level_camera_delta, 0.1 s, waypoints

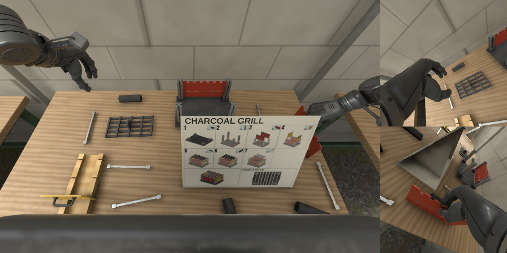R 489 589 360, 1 100 0, -100 1 -1, 0, tips 15 41 123, 23 54 124, 5 54 124, -10 42 57, -22 42 51. L -300 353 379, 0 100 0, 9 0 -100, 40, tips 15 -19 124, 23 -74 125, 6 -74 125, -10 -40 66, -22 -39 59. Base. Head 0 58. Camera 1456, 0 85 53, 100 0 0

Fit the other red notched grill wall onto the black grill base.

R489474503500500500501t501514494i498493497m500493497r500501499l501499500 L500500500500500500499t500499500i500500500m501500500r500500500l500500499 B500500500
